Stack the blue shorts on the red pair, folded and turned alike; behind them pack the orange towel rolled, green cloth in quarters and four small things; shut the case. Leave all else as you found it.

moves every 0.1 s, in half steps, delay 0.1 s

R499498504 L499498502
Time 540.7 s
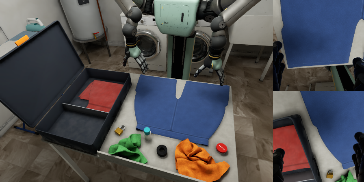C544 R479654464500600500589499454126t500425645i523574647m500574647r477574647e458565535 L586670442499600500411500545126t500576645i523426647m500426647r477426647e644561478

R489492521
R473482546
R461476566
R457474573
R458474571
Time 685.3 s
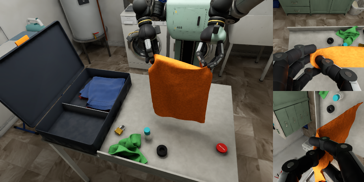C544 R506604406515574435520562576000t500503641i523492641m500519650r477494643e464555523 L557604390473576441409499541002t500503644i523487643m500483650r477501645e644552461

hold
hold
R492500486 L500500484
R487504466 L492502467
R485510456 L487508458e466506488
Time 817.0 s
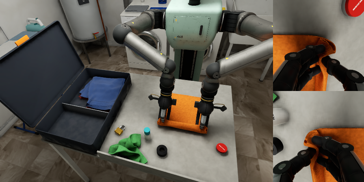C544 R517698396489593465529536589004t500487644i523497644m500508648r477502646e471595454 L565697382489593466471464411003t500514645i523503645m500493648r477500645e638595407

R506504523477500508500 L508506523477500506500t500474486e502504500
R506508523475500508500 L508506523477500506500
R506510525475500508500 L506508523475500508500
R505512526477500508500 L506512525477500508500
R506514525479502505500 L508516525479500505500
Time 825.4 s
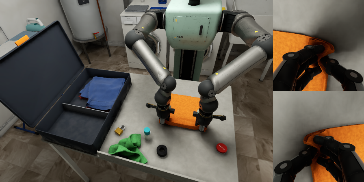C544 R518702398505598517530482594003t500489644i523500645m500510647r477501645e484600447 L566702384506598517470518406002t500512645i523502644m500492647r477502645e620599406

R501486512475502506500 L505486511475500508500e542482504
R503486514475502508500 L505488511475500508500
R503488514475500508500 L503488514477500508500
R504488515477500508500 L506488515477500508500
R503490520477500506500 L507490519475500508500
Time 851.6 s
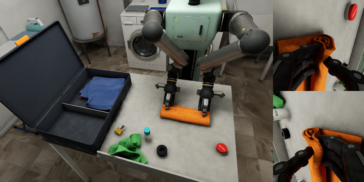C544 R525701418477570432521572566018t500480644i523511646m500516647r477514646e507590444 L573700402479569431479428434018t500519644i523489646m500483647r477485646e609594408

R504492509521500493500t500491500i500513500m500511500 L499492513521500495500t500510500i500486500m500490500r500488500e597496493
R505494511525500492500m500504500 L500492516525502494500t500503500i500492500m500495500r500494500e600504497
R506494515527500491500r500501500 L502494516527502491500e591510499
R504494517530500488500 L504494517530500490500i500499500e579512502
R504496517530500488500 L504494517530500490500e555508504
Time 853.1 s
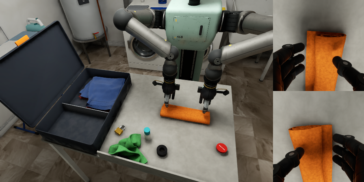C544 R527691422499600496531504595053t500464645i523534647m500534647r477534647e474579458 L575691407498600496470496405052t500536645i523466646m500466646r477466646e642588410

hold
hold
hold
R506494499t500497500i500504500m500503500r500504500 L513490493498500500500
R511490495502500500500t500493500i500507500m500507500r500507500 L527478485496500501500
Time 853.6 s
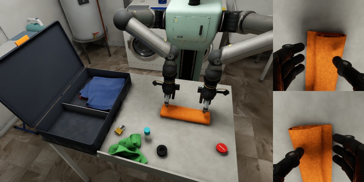C544 R527691422499600496531504595053t500464645i523534647m500534647r477534647e474579458 L575691407499600496470496405052t500536645i523466646m500466646r477466646e642588410

R516488492t500490500i500510500m500510500r500510500 L534472481496500501500
R516488492502500500500t500488500i500511500m500512500r500511500 L532474479
R516490492t500488500i500512500m500512500r500512500 L529474478498500500500
R514492492502500500500t500487500i500512500m500512500r500512500 L527474478496500501500e529484515
R516494492t500487500i500512500m500512500r500512500 L527474478496500501500
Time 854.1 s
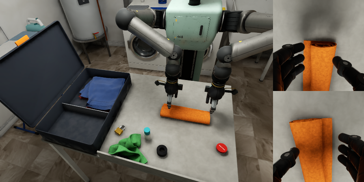C544 R531688420499600498531502595077t500453645i523547647m500547647r477547647e477578457 L583685402498600494470493405052t500536645i523466646m500466646r477466646e652585413

R516494492502500500500t500486500i500512500m500512500r500512500 L525474477496500501500
R516496492t500488500i500512500m500512500r500512500e520498491 L526472475496500501500
R518498491502500500500t500490500i500509500m500509500r500509500 L526472475
R518498491t500492499i500506499m500505499 L525474477498500500500
R521500493 L522474474496500499500
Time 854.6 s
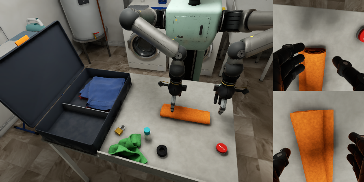C544 R535688417499600500531500595112t500435645i523565647m500565647r477565647e482578454 L590678394496599491469490405052t500536645i523466646m500466646r477466646e660582417

R520500491t500498500 L520472474
R520502491m500501500 L520472472498500500500
R522502490501500498500 L519472470498500500500
R522502490 L517474471496500501500
R520504491 L517472469
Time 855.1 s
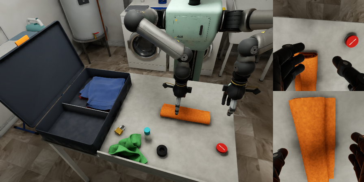C544 R541688414500600501531499595119t500431645i523567646m500567647r477567647e488580451 L596671386496599489469488406052t500536645i523466646m500466646r477466646e665580420

R520506491 L517474469
R518506491500500500500 L517474471498500500500
R514506492 L517474469496500501500
R511510495 L517474469496500501500
R510516498 L515476471494500501500
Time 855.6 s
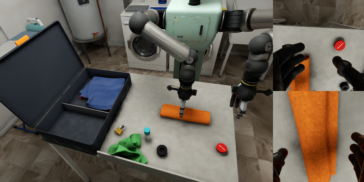C544 R547690411500600502531498595119t500431645i523567646m500567647r477567647e493582449 L601664377495599486470485406052t500536645i523466646m500466646r477466646e667579423

R508526498 L515478469494500501500
R506534499500500500500 L515480471494500500500
R502540501 L510484481494500500500
R499542502e510526491 L504490491
R499544502e510526491 L500494498e496494501
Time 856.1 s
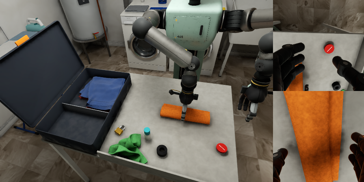C544 R549698410500600502531498595119t500431645i523567646m500567647r477567647e496588446 L605659369494598482470481407052t500536645i523466646m500466646r477466646e669578424

R499540502
R499524502 L499498502
hold
hold
hold
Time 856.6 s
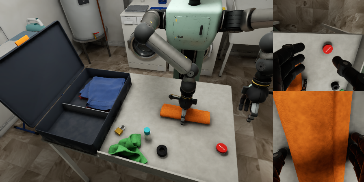C544 R549706410500600502531498595119t500431645i523567646m500567647r477567647e498593445 L606659368494598481470480407052t500536645i523466646m500466646r477466646e669578424

hold
hold
R499496502t500501499 L497498503
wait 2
Rt500499500
hold
Rt500502500i500498500m500498500r500499500
R499500502t500506500i500494500m500495500r500496500
R498502500t500509500i500491500m500492500r500492500
R498502499t500511500i500489500m500490500r500490500
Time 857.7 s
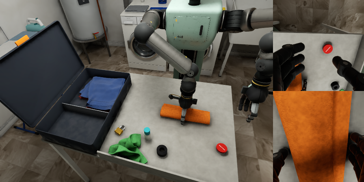C544 R549706410500600502531498595114t500434645i523565646m500565647r477565647e498592445 L605659368494598481470480407052t500536645i523466646m500466646r477466646e669578424

R498500499i500489500m500489500r500489500
R498500500t500508500i500489500m500489500r500489500
R498500500t500507500i500489500m500488500r500489500
R498500500t500507500i500488500m500488500r500489500
R498500500t500508500i500488500m500488500r500489500
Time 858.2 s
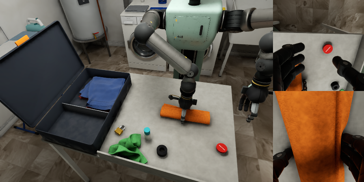C544 R549706409500600501531499595088t500443645i523549646m500549647r477550647e498593445 L605659368494598481470480407052t500536645i523466646m500466646r477466646e669578424

R498500499t500510500i500488500m500488500r500489500
Rt500511500i500488500m500488500r500488500
R498500500t500511500i500488500m500488500r500488500
R498500500t500511500i500489500m500488500r500488500
R498500499t500511501i500495500m500495500r500494500
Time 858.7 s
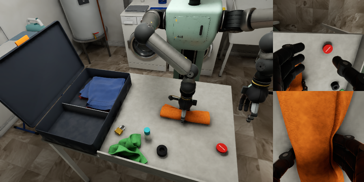C544 R548706408500600502531498595062t500453645i523532647m500533647r477534647e498593445 L605659368494598481470480407052t500536645i523466646m500466646r477466646e669578424

R497500497t500512501i500495500m500495500r500494500
Rt500512500r500495500 L499498502
R498502500t500512500
Rt500502500i500499500
Rt500505499i500496499m500495499r500496499
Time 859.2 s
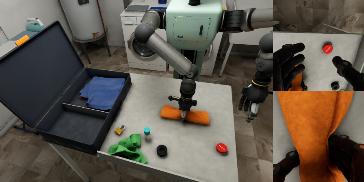C544 R548706407500600501531499595043t500465645i523525647m500526647r477526647e498593445 L605659368494598481470480407052t500536645i523466646m500466646r477466646e669578424

Rt500508498i500494499m500493499r500494499
R499502502t500510498i500493499r500494499
Rm500495499r500495499
Rt500507499i500495499m500495499r500495499
Rt500506499i500495499m500495499r500495499
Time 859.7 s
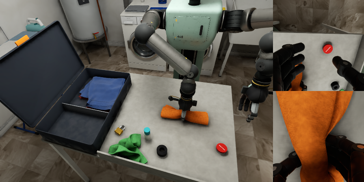C544 R548706407500600502531498595030t500472644i523520646m500520646r477521646e498593445 L605659368494598481470480407052t500536645i523466646m500466646r477466646e669578424

Rt500504500i500496500
Rt500502500i500498500m500498500r500497500
Rt500501500
Ri500499500
Rt500500501
Rt500499500m500499500
hold
Rt500499500r500500501
Ri500500501
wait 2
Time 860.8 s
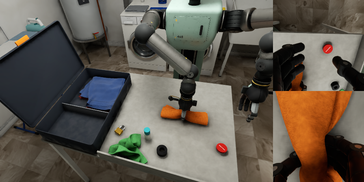C544 R548706407501600502531498595027t500473644i523517647m500517646r477517647e498593445 L605659368494598481470480407052t500536645i523466646m500466646r477466646e669578424

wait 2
R498480500
R496458501498500500500
R496448499496500501500r500500499
R494448500496500501500
R494448500496500501500
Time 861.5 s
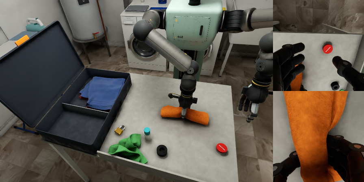C544 R548700407500600501531499595027t500472644i523517647m500517646r477517647e497588446 L605659368494598481470480407052t500536645i523466646m500466646r477466646e669578424

R489448499496500501500
R483450496496500501500
R480452495494500501500e491466515
R476454496495500503500
R474456494497500503500
